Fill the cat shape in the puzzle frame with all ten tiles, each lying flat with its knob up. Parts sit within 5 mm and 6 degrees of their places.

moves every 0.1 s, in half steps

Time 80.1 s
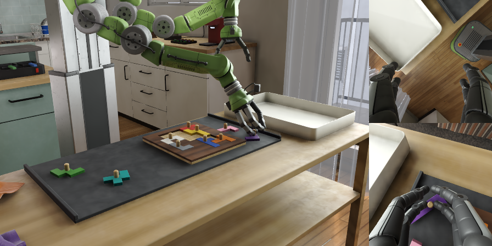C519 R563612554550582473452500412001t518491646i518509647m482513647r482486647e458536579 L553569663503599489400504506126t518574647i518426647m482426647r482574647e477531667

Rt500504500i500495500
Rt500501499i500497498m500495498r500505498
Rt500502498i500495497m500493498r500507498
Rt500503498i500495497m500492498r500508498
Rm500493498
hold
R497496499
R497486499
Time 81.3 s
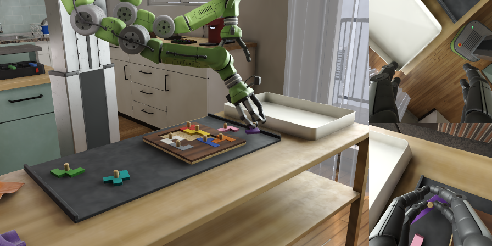C519 R563606555550582472452500412000t518493646i518506646m482512647r482487647e456535580 L553569663503599489400504506126t518574647i518426647m482426647r482574647e477531667

R483442498501522502500
R479464500500532500500
R475486501500538500500
R470500501500542500500
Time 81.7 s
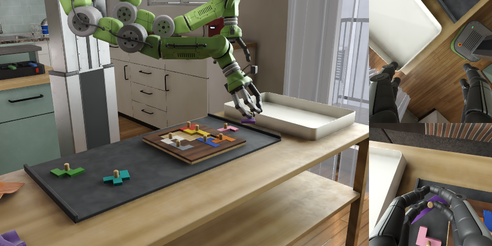C519 R559597554544582463435500424000t518493646i518506646m482512647r482487647e455534582 L553569663503599489400504506126t518574647i518426647m482426647r482574647e478531667

R472498500502542499500
R472498500502542499500t500502499
R472496500500540500500
R470498501500540500500
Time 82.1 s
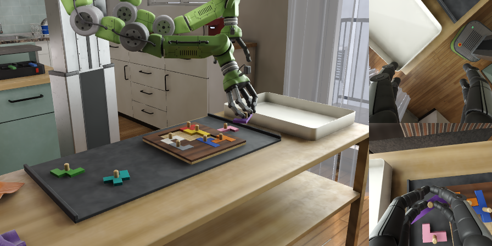C519 R553596554532582453416501446000t518493646i518506646m482512647r482487647e457533585 L553569663503599489400504506126t518574647i518426647m482426647r482574647e477531667

R470498501500540500500
R470498501501542502500
R472498500501542502500
R470498501503540501500
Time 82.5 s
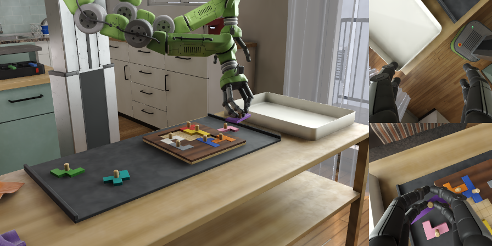C519 R547596554517582446404501472000t518493646i518506646m482512647r482487647e461530587 L553569663503599489400504506126t518574647i518426647m482426647r482574647e477531667

R470498501502540499500
R470496501503540501500
R470496501504542500500
R470496501506540499500
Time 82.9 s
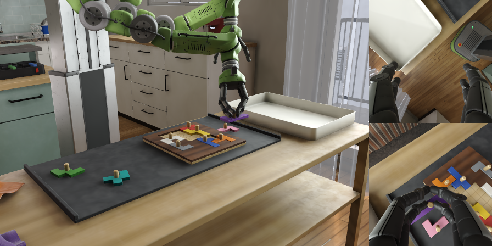C519 R542596554501584445400502500000t518493646i518506646m482512647r482487647e465527587 L553569663503599489400504506126t518574647i518426647m482426647r482574647e477531667

R469496499507540500500
R471494498509540499500
R469496499508540498500i500496498
R469498502505540497500
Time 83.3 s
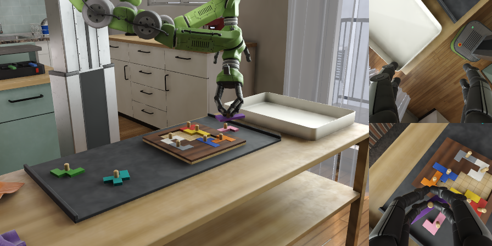C519 R536596555487586451404502529000t518493646i518506646m482512647r482487647e468523585 L553569663503599489400504506126t518574647i518426647m482426647r482574647e477531667

R469496502505540497500
R469496502503540498500
R469496502503542498500
R470496504502542499500i500497499
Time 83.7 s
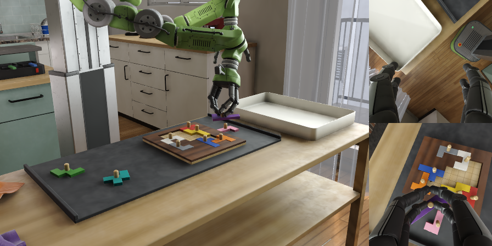C519 R530595555476588459416503555000t518493646i518506646m482512647r482487647e470522584 L553569663503599489400504506126t518574647i518426647m482426647r482574647e477531667

R470498504502540499500
R469498502500540500500
R470498501500540500500
R470498504500540500500
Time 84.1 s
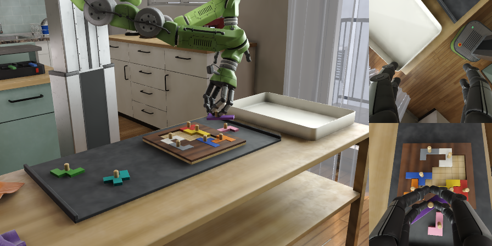C519 R525595556467588466433503574000t518493646i518506646m482512647r482487647e471521581 L553569663503599489400504506126t518574647i518426647m482426647r482574647e477531667

R470498504502540499500
R470498504502542499500
R470498504500542500500
R471498505500540500500
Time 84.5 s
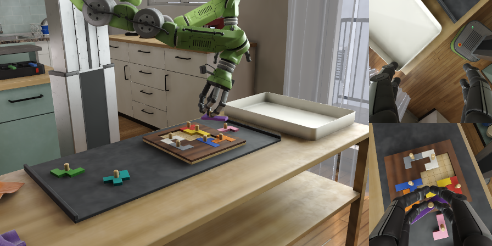C519 R519596558458588479460503592000t518493646i518506646m482512647r482487647e470522578 L553569663503599489400504506126t518574647i518426647m482426647r482574647e477531667

R472498504500540500500i500496498
R472498504500540500500
R474498503500542500500
R478498501500542500500
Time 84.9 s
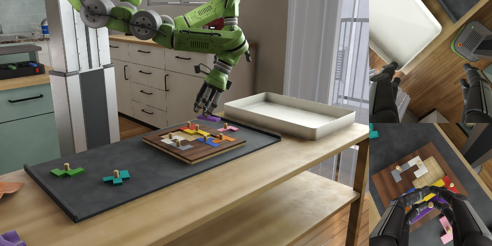C519 R514595559454588491488503599000t518493646i518506646m482512647r482487647e468523575 L553569663503599489400504506126t518574647i518426647m482426647r482574647e477531667

R480498502500540500500
R482498501500540500500
R485498502500540500500
R488498500500540500500
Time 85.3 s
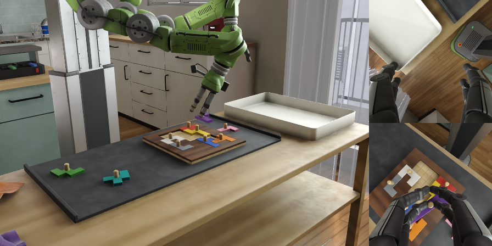C519 R511595560453588505517504599000t518493646i518506646m482512647r482487647e465525572 L553569663503599489400504506126t518574647i518426647m482426647r482574647e477531667

R492498498500540500500
R492500498500542500500
R491500496500542500500
R489500497501540502500
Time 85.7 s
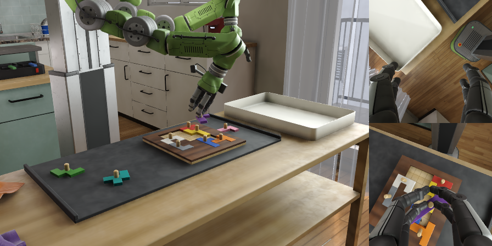C519 R510596560457588518544504589000t518493646i518506646m482512647r482487647e463528569 L553569663503599489400504506126t518574647i518426647m482426647r482574647e477531667

R488498495501540502500
R486498496501540502500t500502499
R482500497502540503500
R478500499504540502500
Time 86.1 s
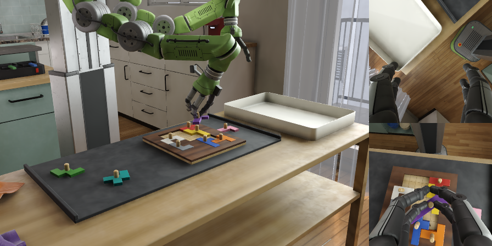C519 R508596559462587530568505573000t518493646i518506646m482512647r482487647e459532566 L553569663503599489400504506126t518574647i518426647m482426647r482574647e477531667

R474500499504540502500
R469500499504540502500
R466500501504540502500
R461500504504540502500
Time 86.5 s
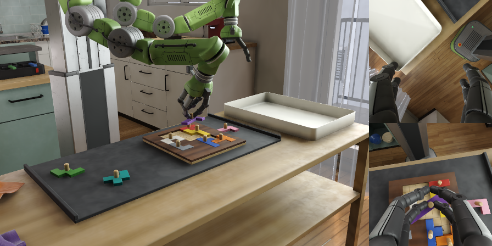C519 R503596560471586542586504551000t518493646i518506646m482512647r482487647e450536564 L553569663503599489400504506126t518574647i518426647m482426647r482574647e478531667

R457500509504540502500
R453502511504538502500i500497499
R451502512504536502500
R454508513504532502500
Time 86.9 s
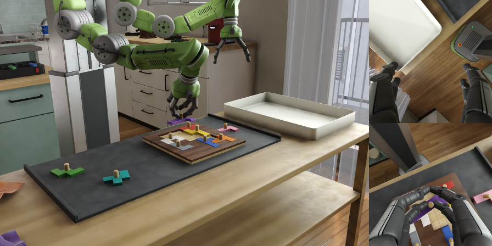C519 R495596562482585550596505526000t518493646i518506646m482512647r482487647e437542566 L553569663503599489400504506126t518574647i518426647m482426647r482574647e478531667

R461518513504528502500
R474532511503518501500
R484540505503510501500
R494534501
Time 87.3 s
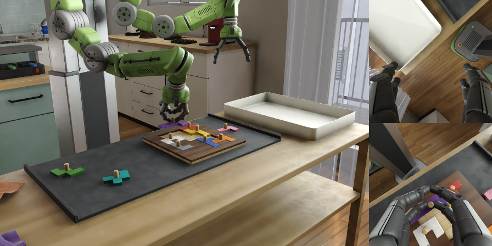C519 R489602564489584554599505512000t518493646i518506646m482512647r482487647e429550569 L553569663503599489400504506126t518574647i518426647m482426647r482574647e478531667

R497526502500502500500
R498512501
hold
hold
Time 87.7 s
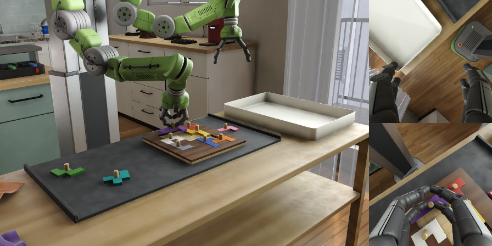C519 R489605564490584554599505511000t518493646i518506646m482512647r482487647e429551569 L553569663503599489400504506126t518574647i518426647m482426647r482574647e478531667

hold
Ri500496498
hold
hold
R498502501
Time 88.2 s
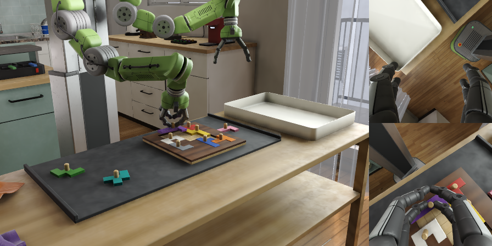C519 R489605564490584554599505511000t518493646i518506646m482512647r482487647e429551569 L553569663503599489400504506126t518574647i518426647m482426647r482574647e478531667

R498504501498500501500
R498506501
R498506501
R498506501
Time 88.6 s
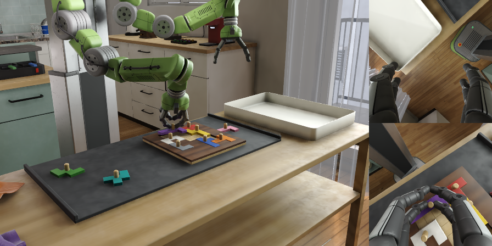C519 R489607564489584553599506511000t518493646i518506646m482512647r482487647e429552569 L553569663503599489400504506126t518574647i518426647m482426647r482574647e478531667

R500506500
R501506502
R501504502502500499500
R498504501502500496500
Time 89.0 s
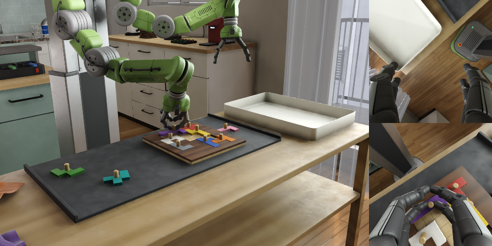C519 R490608565489584554599505511000t518493646i518506646m482512647r482487647e429552569 L553569663503599489400504506126t518574647i518426647m482426647r482574647e478531667

R496504500505500493500
R492506502505500493500
R493504504504500495500
R495502503502500496500
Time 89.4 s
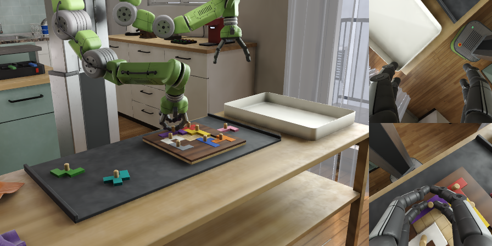C519 R489609565493583556599501511000t518493646i518506646m482512647r482487647e427554569 L553569663503599489400504506126t518574647i518426647m482426647r482574647e478531667

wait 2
R498500501i500497499
Rt500497500i500502500m500498499r500502499
Rt500489501i500512501m500506500r500495500
R498498501t500484501i500518501m500511500r500490500
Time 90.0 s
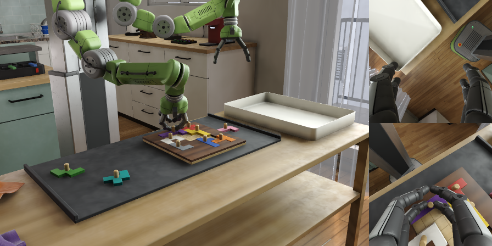C519 R489609565493582556599500511003t518489646i518508646m482513647r482486647e427554569 L553569663503599489400504506126t518574647i518426647m482426647r482574647e478531667

R498486501t500486501i500517501m500512500r500489500
R497474499i500510500m500508500
R488460495500498500500t500498500r500496500
R476454486498494501500m500501500
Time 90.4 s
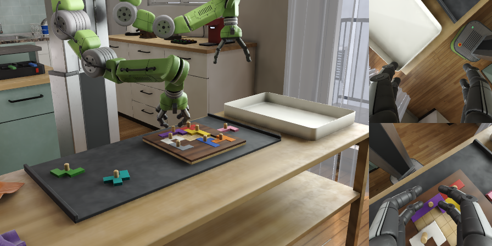C519 R488605565493582556599500512032t518475647i518524647m482524647r482476647e426553570 L553569663503599489400504506126t518574647i518426647m482426647r482574647e478531667

R456460468497484499500
R439476450497476499500
R427490434496472500500
R423498422493468500500
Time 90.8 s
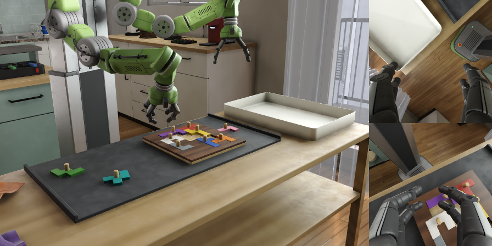C519 R477599555486584553597500525032t518476647i518524647m482524647r482476647e424542568 L553569663503599489400504506126t518574647i518426647m482426647r482574647e478531667

R421500416493466500500
R422500413495466499500
R422500413495466499500
R420500417492466498500
